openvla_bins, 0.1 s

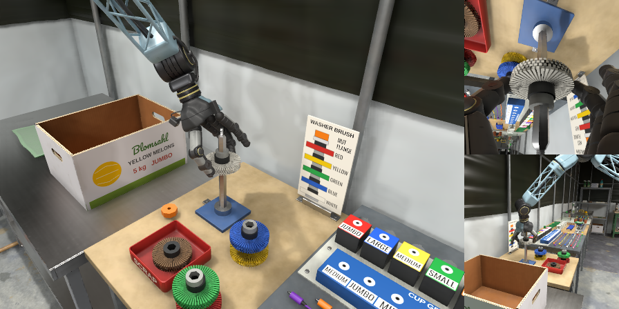R -32 10 897, 41 87 26, 49 -45 75, 90, tips 0 -58 176, 30 96 176, 0 56 178, -30 96 176. Camera 664, 0 -86 -51

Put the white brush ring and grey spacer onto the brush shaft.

128 142 136 125 130 123 126 128 128 128 128 128 128 128 128 128 128 128 128
